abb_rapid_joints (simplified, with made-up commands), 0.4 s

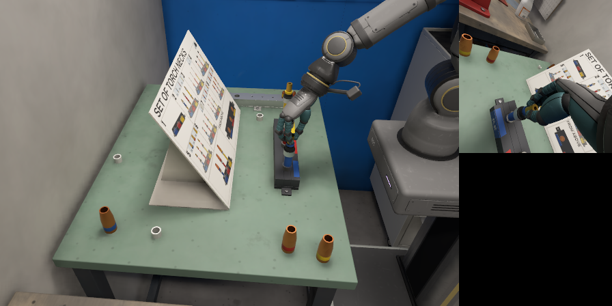R joints 11 -4 15 134 46 24 -66, 418 85 132, -1 0 -100, 86 52 -1, 7, tips 12 30 104, 20 47 105, 5 51 106. Torso joints 568. Base. Camera 515 742 627, 6 -76 -64, -100 -7 0
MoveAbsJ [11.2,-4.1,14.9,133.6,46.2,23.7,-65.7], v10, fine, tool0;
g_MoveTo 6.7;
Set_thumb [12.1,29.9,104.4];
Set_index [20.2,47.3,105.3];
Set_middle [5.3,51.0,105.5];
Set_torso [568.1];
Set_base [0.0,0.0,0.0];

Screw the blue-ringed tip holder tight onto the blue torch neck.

MoveAbsJ [40.8,-11.7,54.1,136.3,0.7,14.7,15.3], v400, fine, tool0;
g_MoveTo 0.0;
Set_thumb [13.1,37.9,102.4];
Set_index [19.2,44.3,104.3];
Set_middle [5.5,44.3,102.6];
Set_base [0.1,0.2,0.0];
